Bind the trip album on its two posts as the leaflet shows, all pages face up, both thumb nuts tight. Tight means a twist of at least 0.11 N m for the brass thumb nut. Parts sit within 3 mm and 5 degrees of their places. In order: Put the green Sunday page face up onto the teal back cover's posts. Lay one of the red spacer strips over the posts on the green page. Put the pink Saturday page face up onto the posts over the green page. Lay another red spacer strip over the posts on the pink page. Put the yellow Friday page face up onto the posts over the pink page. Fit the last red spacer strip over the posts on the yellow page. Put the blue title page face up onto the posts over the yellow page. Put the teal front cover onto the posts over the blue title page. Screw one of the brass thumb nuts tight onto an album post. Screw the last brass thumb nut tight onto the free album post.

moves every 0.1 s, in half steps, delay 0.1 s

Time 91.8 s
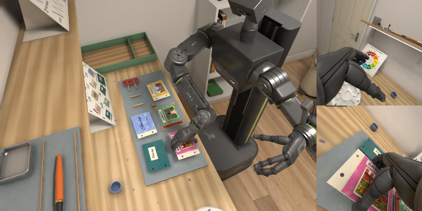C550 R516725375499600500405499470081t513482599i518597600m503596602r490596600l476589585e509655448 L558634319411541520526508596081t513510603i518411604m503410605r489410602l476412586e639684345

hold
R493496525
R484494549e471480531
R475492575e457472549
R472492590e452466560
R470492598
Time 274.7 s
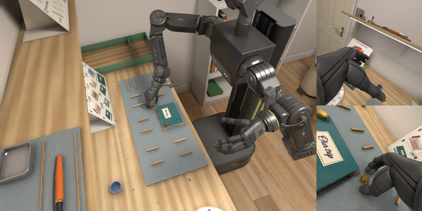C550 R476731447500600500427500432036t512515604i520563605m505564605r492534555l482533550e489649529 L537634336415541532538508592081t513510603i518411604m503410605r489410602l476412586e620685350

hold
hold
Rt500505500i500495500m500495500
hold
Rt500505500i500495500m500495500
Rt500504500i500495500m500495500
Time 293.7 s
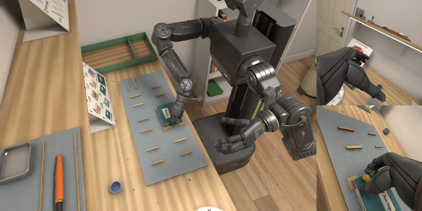C550 R511726414500600502444501417027t512519605i520559606m505559605r492534555l482533550e494648492 L537634336415541532538508592081t513510603i518411604m503410605r489410602l476412586e620685350

R501500504498374497500
R500496503496394498500e507462502
R496492498494412499500
R496492495494424499500
R499498498499416498500
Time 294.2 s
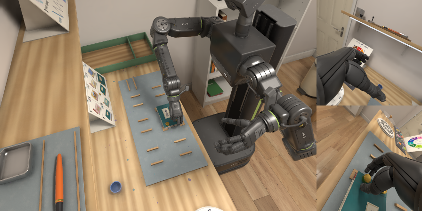C550 R510726415499600501523502403027t512519605i520559606m505559605r492534555l482533550e492643499 L538634335415541532538508592081t513510603i518411604m503410605r489410602l476412586e620685350

R500500503500396497500
R501500504500378497500e509604464
R502498503498366497500
R506496501498384497500
R506496501498426497500
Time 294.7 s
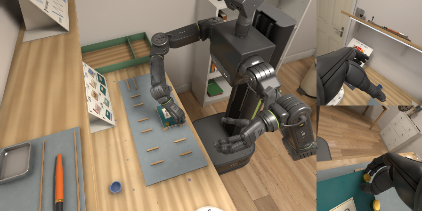C550 R510726415499600501587501450027t512520605i520559606m505559605r492534555l482533550e491664497 L537634336415541532538508592081t513510603i518411604m503410605r489410602l476412586e620685350

R504498502500466500500
hold
hold
hold
Rt500503500i500496500m500499501
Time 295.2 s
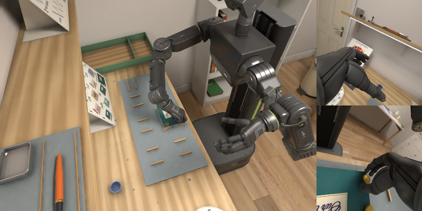C550 R510725415500600500596500472027t512520605i520559606m505559605r492534555l482533550e494668491 L537634336415541532538508592081t513510603i518411604m503410605r489410602l476412586e620685350

Rt500506500i500493500m500496501
Ri500493499
Rt500505500i500493500m500494500
Rt500500499i500494500m500494500
R501498502i500498500m500494500
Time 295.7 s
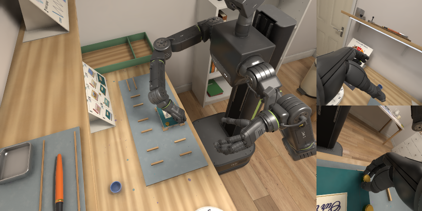C550 R510725414500600500596500471016t513524605i520552606m505554606r492534555l482533550e494668490 L537634336415541532538508592081t513510603i518411604m503410605r489410602l476412586e620685350

Ri500500499
Rt501508498i499495498m500498498
Rt501514497i499493498m500497497r500500498l500500498
Rm500496497l501500498
R501498502500504500500t500511498i499493498r500500497
R501498502500538500500m500495498l501500498e489488525
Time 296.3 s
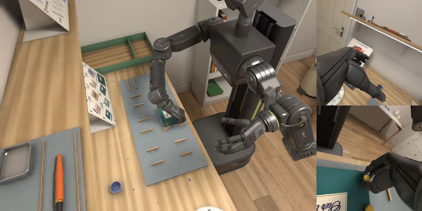C550 R510725414500600500596500471013t513525604i521551606m505552605r492534553l482533548e494668490 L537634336415541532538508592081t513510603i518411604m503410605r489410602l476412586e620685350

R501500502498578501500r500500498
R500500503498608501500t501511497i498493498r500500498l500500498e474454573
R500498503497618500500t501512497i498492498m500494498r500500498l500500498
R500498503497606500500t502514496i498492497m500493497r500500498
R501498502497590500500i498491497r500500498l500500498e504400505
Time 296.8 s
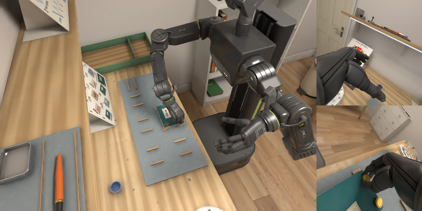C550 R510725414499600501561502420013t512526605i521550606m505552605r492534550l482533546e490661500 L538634336415541532538508592081t513510603i518411604m503410605r489410602l476412586e620685350

R501500502497576500500l500501498
R500500503499570498500r499501498e526398464
R504500505499568498500e511460487
R502500503499570498500e492524513
R500498503497574500500
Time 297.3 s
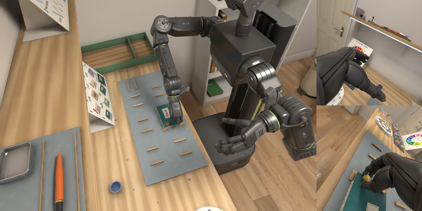C550 R511726414499600501514501401013t512526605i521550606m506552605r492534548l482534543e493641498 L538634335415541532538508592081t513510603i518411604m503410605r489410602l476412586e620685350

R500498503498590501500t504513496m499492497r500501499l500501499
R500498503498606501500
R498498501497620502500e509546451
R498498501497624502500e523516424
R501498502500626503500e535500405
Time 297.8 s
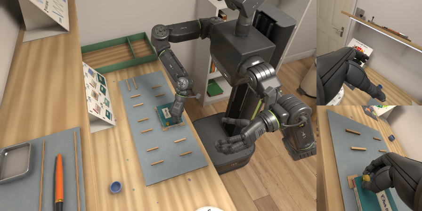C550 R510725414501600501448501415013t512526604i521550606m505552605r492535547l482535543e491653498 L537634336415541532538508592081t513510603i518411604m503410605r489410602l476412586e620685350

R502498503501626502500e555460386
R502498503501626502500e577426375
R502498503502624503500e594412377
R502496503501594504500e581438407
hold
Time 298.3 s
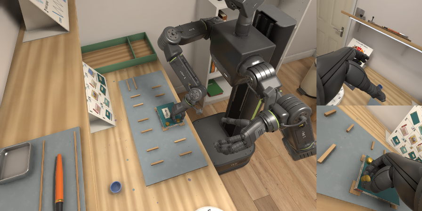C550 R510726414500600500400500498013t512525604i521549606m505552605r492535547l482535542e503644475 L537634335415541532538508592081t513510603i518411604m503410605r489410602l476412586e620685350

R501496504501520502500t504514496r500501500
R501498504
hold
hold
hold
